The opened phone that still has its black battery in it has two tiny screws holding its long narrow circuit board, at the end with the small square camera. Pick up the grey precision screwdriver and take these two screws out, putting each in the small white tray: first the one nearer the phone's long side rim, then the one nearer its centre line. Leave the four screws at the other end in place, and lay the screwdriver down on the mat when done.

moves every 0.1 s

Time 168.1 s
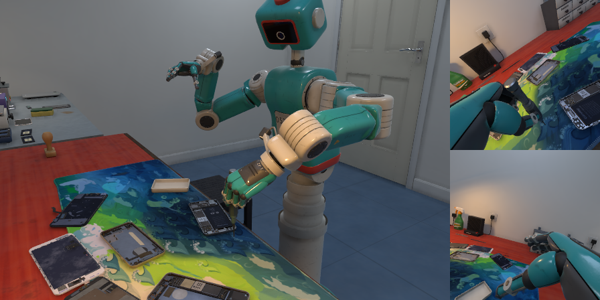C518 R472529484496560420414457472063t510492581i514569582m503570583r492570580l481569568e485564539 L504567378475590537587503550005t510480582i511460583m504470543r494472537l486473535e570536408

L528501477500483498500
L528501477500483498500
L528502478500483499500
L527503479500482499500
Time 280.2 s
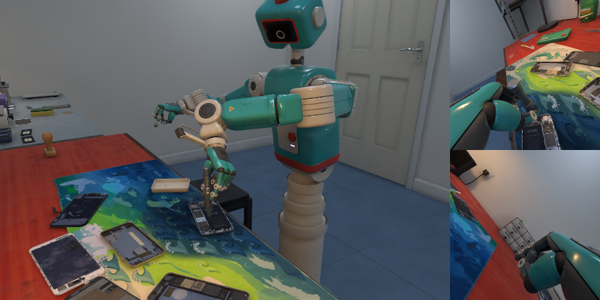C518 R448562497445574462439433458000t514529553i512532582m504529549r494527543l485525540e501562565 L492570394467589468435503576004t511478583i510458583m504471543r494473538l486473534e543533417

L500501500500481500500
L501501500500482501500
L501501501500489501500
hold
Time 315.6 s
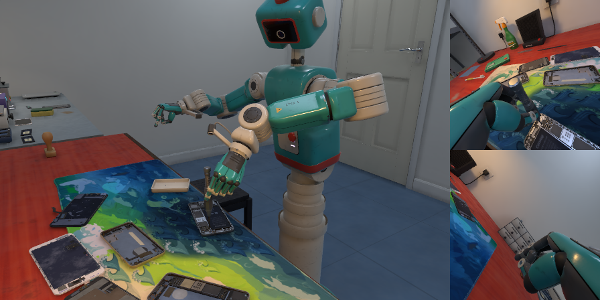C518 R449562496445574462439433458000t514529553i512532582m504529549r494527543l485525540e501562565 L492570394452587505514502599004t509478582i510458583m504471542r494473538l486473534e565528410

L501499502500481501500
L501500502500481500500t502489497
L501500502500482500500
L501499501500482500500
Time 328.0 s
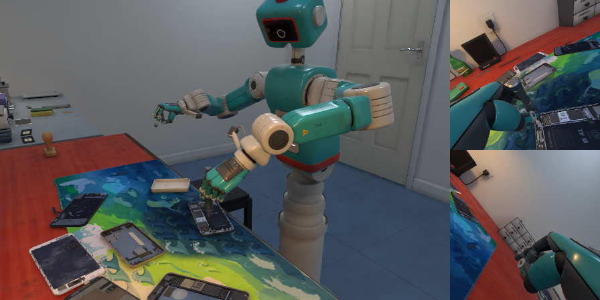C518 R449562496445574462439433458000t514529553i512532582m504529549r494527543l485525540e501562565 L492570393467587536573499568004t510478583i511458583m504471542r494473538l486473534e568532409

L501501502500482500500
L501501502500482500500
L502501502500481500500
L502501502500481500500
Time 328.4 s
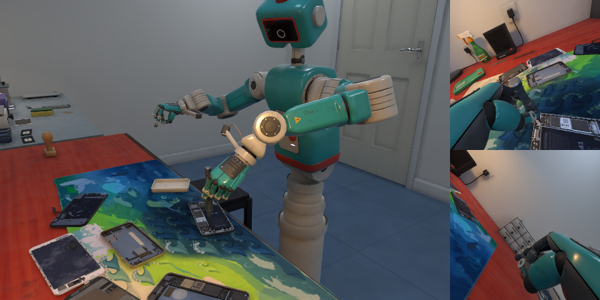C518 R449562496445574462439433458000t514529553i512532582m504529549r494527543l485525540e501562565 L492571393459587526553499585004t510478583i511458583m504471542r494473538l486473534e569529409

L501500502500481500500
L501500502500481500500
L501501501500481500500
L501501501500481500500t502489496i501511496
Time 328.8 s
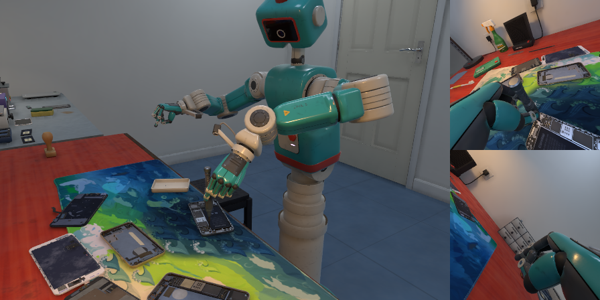C518 R449562496445574462439433458000t514529553i512532582m504529549r494527543l485525540e501562565 L492571393454587515528499596004t509478583i511458583m504471542r494473538l486473534e567529409

L501500502500481500500
L501500502500481500500
L501500502500481500500
L501500502500481500500
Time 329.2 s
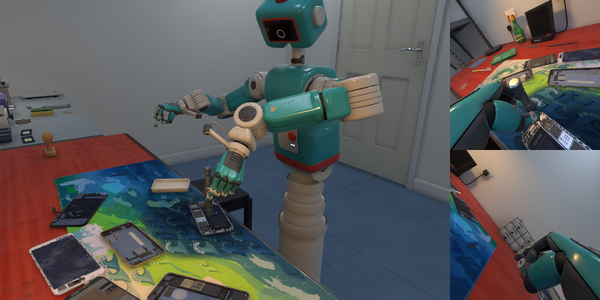C518 R449562496445574462439433458000t514529553i512532582m504529549r494527543l485525540e501562565 L492571394451587502501499600004t510479583i510459583m504471542r494473538l486473534e563528410

L501500502500481500500
L501500502500481500500
L501500502500481500500
L501500501500481500500
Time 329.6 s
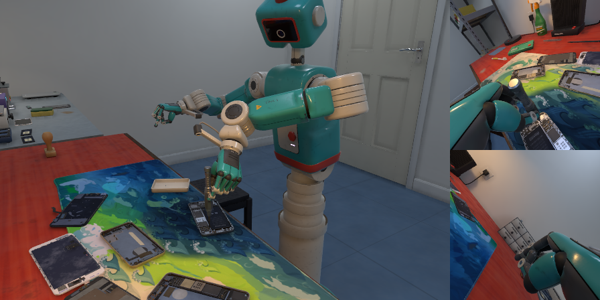C518 R449562496445574462439433458000t514529553i512532582m504529549r494527543l485525540e501562565 L492571394453587488474499596004t510479583i510459583m504471542r494473538l486473534e557528411

L500500501500482500500
L500500501500482501500e480499508
L500500502500481501500
L501500502500481500500
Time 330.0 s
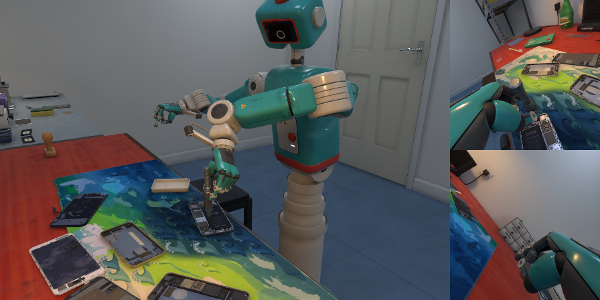C518 R449563496445574462439433458000t514529553i512532582m504529549r494527543l485525540e501562565 L492571394457587476449499586004t510479583i510459583m504471542r494473538l486473534e549528414

L501500501500482500500
L501500501500482500500
L500500501500481500500
L500500501500481500500
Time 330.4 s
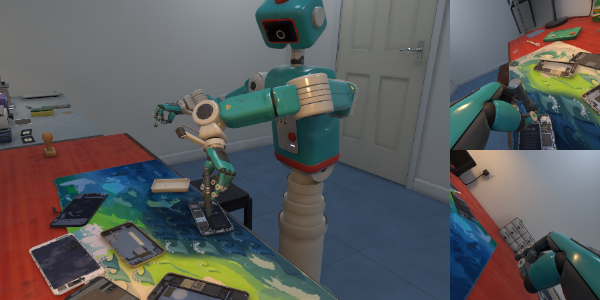C518 R449562496445574462439433458000t514529553i512532582m504529549r494527543l485525540e501562565 L492571394466587465427499569004t510479583i510459583m504471542r494473538l486473534e542529418

L501500501500483500500
L501500500500489501500
hold
L502500500
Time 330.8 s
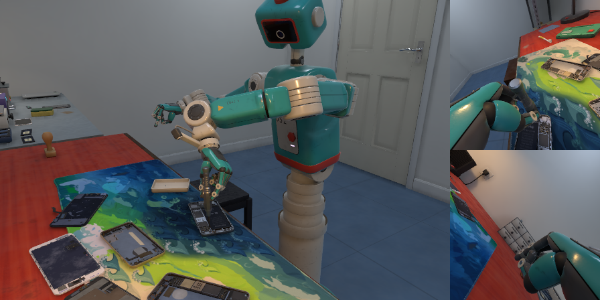C518 R448562496445574462439433458000t514529553i512532582m504529549r494527543l485525540e501562565 L492571394470587461419499558004t510479583i510459583m504471542r494473538l486473534e538530420

hold
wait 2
Lt500488497i502510497
hold
L502499500
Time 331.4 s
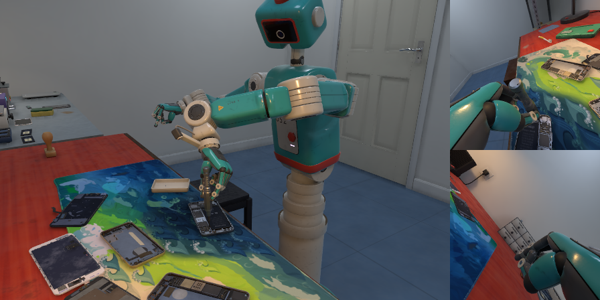C518 R448562497445574462439433458000t514529553i512532582m504529549r494527543l485525540e501562565 L492571394470587461419499559004t510479583i511459583m504471542r494473538l486473534e538530420

L502498500
hold
L502498500
L502497501500503500500
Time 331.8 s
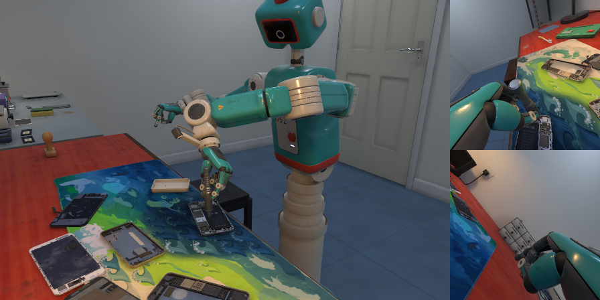C518 R448562496445574462439433458000t514529553i512532582m504529549r494527543l485525540e501562565 L492570394470587461419499559004t509478583i511458583m504471542r494473538l486473534e539530420

L502497500500514500500t503489496
L502498499500527500500e520492488
L503499498500534499500
L503499499500535499500
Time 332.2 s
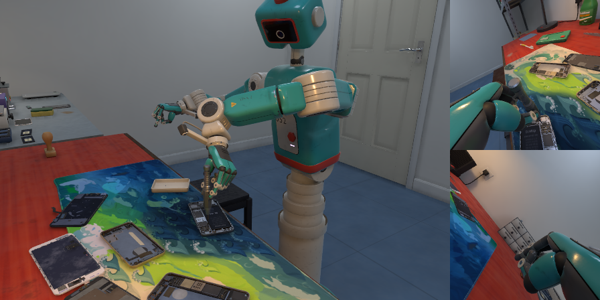C518 R449562496445574462439433458000t514529553i512532582m504529549r494527543l485525540e501562565 L492569394460587472442499582004t510478583i511458583m504471542r494473538l486473534e547527416

L503499499500535500500
L502499498500535500500
L502499498500535500500e529503491
L502499498500535500500
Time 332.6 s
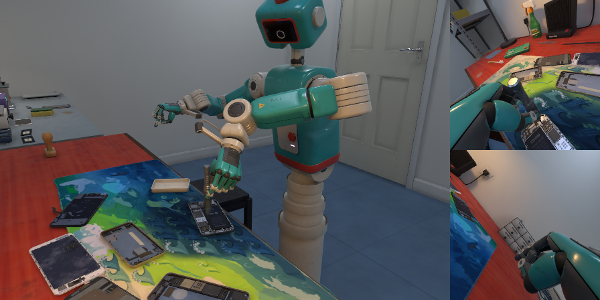C518 R449562496445574462439433458000t514529553i512532582m504529549r494527543l485525540e501562565 L492569393452587496490499599004t510478582i511458583m504471542r494473538l486473534e560528411

L502499498500535500500
L501500499501536500500
L501501499501536499500e511501499
L501500499500535500500
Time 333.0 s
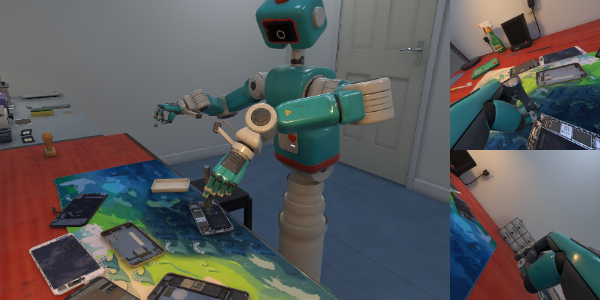C518 R449562496445574462439433458000t514529553i512532582m504529549r494527543l485525540e501562565 L492570393457588521541498591004t510478582i511458583m504471542r494473538l486473534e568530409

L500499499499535501500
L500499499499535500500
L500499499499536500500
L500500500500536500500
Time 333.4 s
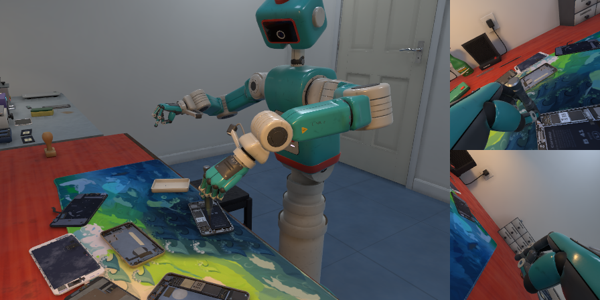C518 R449562496445574462439433458000t514529553i512532582m504529549r494527543l485525540e501562565 L492570393472588539579499561004t510478582i511458583m504471542r494473538l486473534e567533409

L499500501500536501500
L499500502500534501500
L500500503500522501500
L502499503500509501500
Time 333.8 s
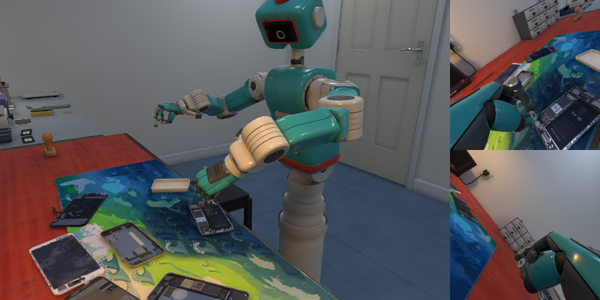C518 R448562496445574462439433458000t514529553i512532582m504529549r494527543l485525540e501562565 L492570393490587548598500521004t510478582i511458583m504471542r494473538l486473534e555538411

hold
L502499501
hold
hold
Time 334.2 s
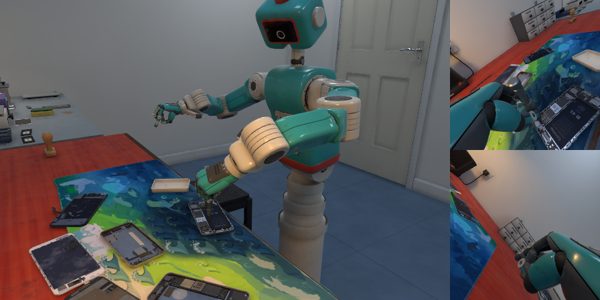C518 R449562496445574462439433458000t514529553i512532582m504529549r494527543l485525540e501562565 L492570393491587548598500519004t510478582i511458583m504471542r494473538l486473534e555538411

hold
hold
L501499501
L501500501
hold
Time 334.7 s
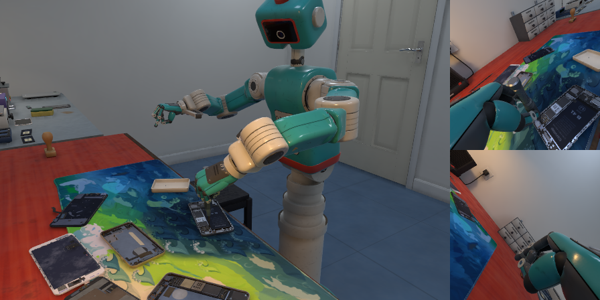C518 R449562496445574462439433458000t514529553i512532582m504529549r494527543l485525540e501562565 L492570392491587548598500519004t510478582i511458583m504471542r494473538l486473534e554538411

L502501501
L502501501
L501501502
hold
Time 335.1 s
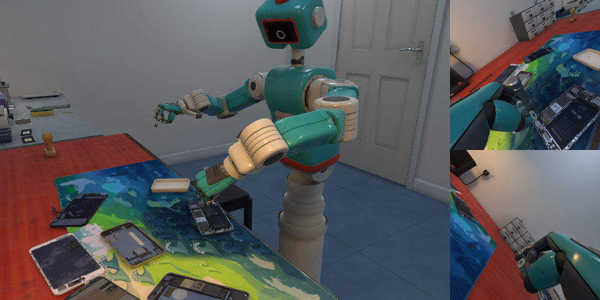C518 R449562496445574462439433458000t514529553i512532582m504529549r494527543l485525540e501562565 L492570392491587548598500519004t511478582i511458583m504471542r494473538l486473534e554539411

hold
hold
hold
L502500501499492500500
L503500502499485500500
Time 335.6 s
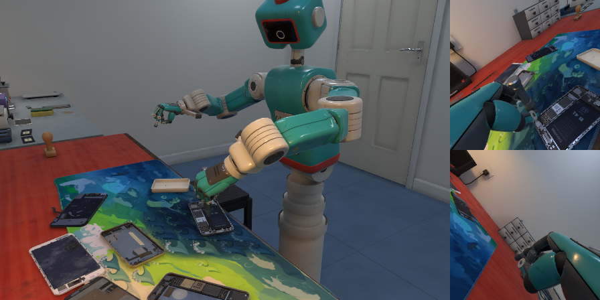C518 R448562496445574462439433458000t514529553i512532582m504529549r494527543l485525540e501562565 L492571392487588546596500527004t511478582i511458583m504471542r494473538l486473534e556538411

L504500502500482501500
L503500502500481501500
L502500502500481500500e514491498
L502500502500481500500
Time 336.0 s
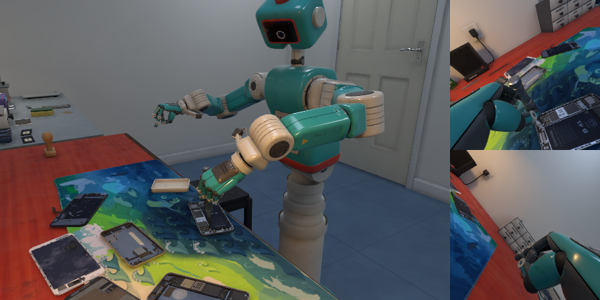C518 R449562496445574462439433458000t514529553i512532582m504529549r494527543l485525540e501562565 L492571393475588541586500551004t511478582i511458583m504471542r494473538l486473534e565536409

L502500502500481501500
L502500502500481501500
L503500502500481501500
L503500502500481500500
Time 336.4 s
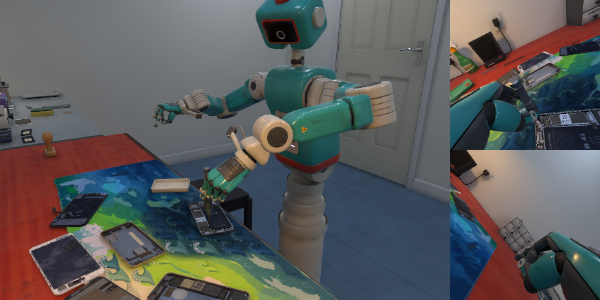C518 R449562496445574462439433458000t514529553i512532582m504529549r494527543l485525540e500563565 L492571393464587533569501573004t511478582i511458583m504471542r494473538l486473534e569532409

L502500502500482500500
L501500503499482500500
L501500502499481501500
L502500502500480501500
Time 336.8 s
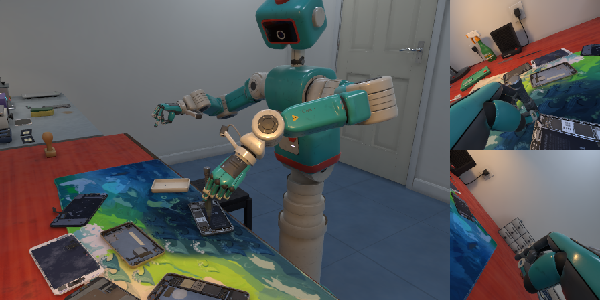C518 R449562496445574462439433458000t514529553i512532582m504529549r494527543l485525540e500563565 L492571393456587521547502588004t511478582i511458583m504471542r494473538l486473534e569530409

L502500502500481500500
L501500502500481500500
L500500502500481500500
L501500502500481501500
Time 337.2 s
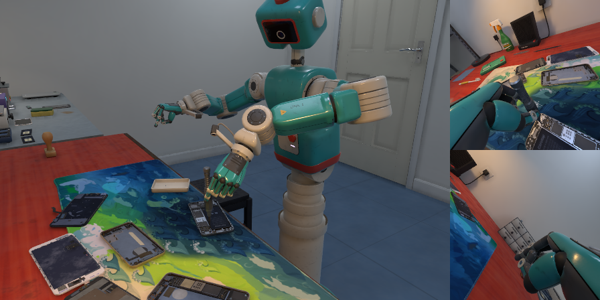C518 R449562496445574462439433458000t514529553i512532582m504529549r494527543l485525540e500563565 L492571393452587509521502598004t511478582i511458583m504471542r494473538l486473534e567529409

L501500502499481501500
L501500502499481500500
L501500502500482500500
L501500502501482500500
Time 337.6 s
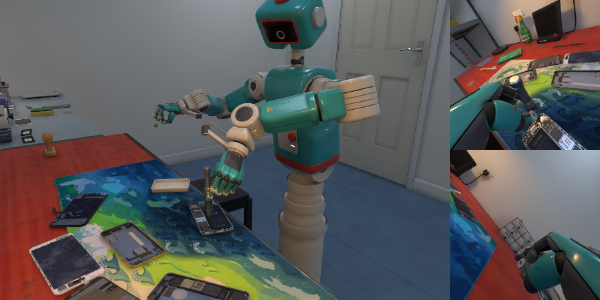C518 R449562496445574462439433458000t514529553i512532582m504529549r494527543l485525540e500562565 L492571393451587495494502600004t511478582i511458583m504471542r494473538l486473534e561529410

L501500502500481500500
L500500501500481500500e480498506
L500500501500481500500
L501500501500481500500
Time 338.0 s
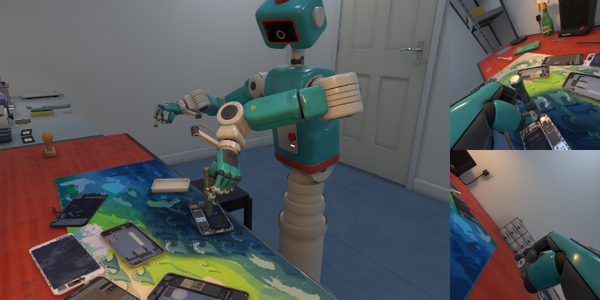C518 R449562496445574462439433458000t514529553i512532582m504529549r494527543l485525540e501562565 L492571394455587482467502594004t511478582i511458583m504471542r494473538l486473534e554528412

L501500502500482500500
L500500502500482500500
L500500501500481500500
L501500501500481500500e481502510
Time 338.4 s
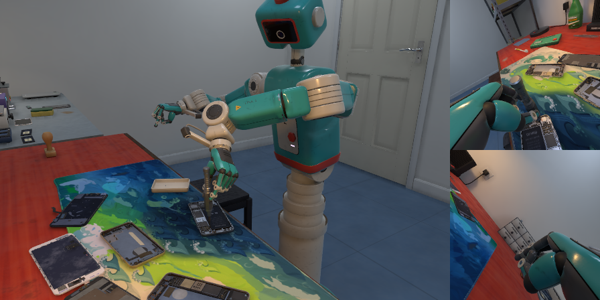C518 R448562496445574462439433458000t514529553i512532582m504529549r494527543l485525540e501562565 L492571394461587470442502582004t511478582i511458583m504471542r494473538l486473534e547529415

L501500501500482501500
L500500501500482501500
L500500500500481500500
L501500501500482500500
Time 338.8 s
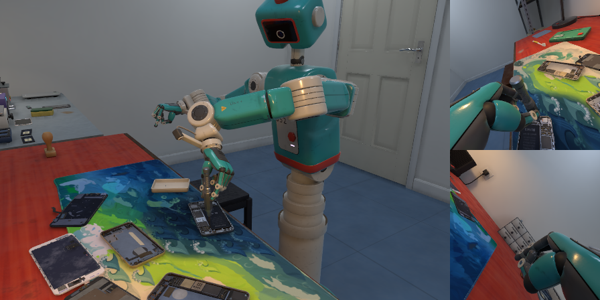C518 R448562496445574462439433458000t514529553i512532582m504529549r494527543l485525540e501562565 L492571394471587461423502563004t511478582i511458583m504471542r494473538l486473534e540530419

L501500501500489500500
hold
L502500500
hold
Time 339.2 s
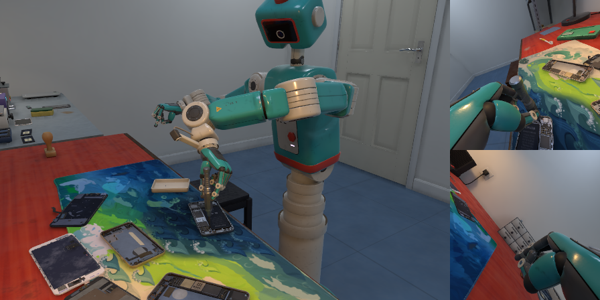C518 R449562497445574462439433458000t514529553i512532582m504529549r494527543l485525540e501562565 L492571394473587459419502558004t511478582i511458583m504471542r494473538l486473534e537531421

hold
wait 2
L502499500
L502498500
L502498500
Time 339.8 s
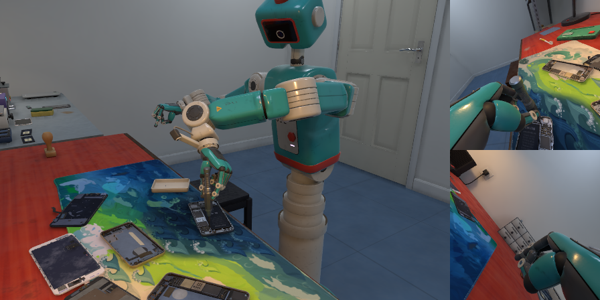C518 R448563496445574462439433458000t514529553i512532582m504529549r494527543l485525540e501562565 L492570394473587459419502558004t511478582i511458583m504471542r494473538l486473534e538531421

L502497500
L502497501500502500500
Re498501498 L503497500500514500500e510493493
L503498499500527501500
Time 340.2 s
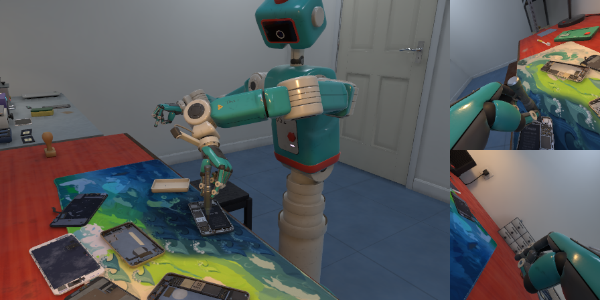C518 R448563496445574462439433458000t514529553i512532582m504529549r494527543l485525540e501562565 L492570394470587461424502565004t511478582i511458583m504471542r494473538l486473534e540529420

L504499499500534501500
L504499499500536500500
L503499499500536500500
L502499499500535500500e529501489
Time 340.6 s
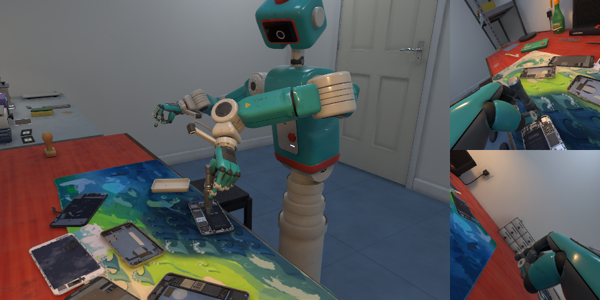C518 R449562496445574462439433458000t514529553i512532582m504529549r494527543l485525540e501562565 L492569394454587481465502594004t511478582i511458583m504471542r494473538l486473534e553528412

L502499498501535500500
L502499498501535500500
L502499498500535500500
L501500498500535500500e518501498
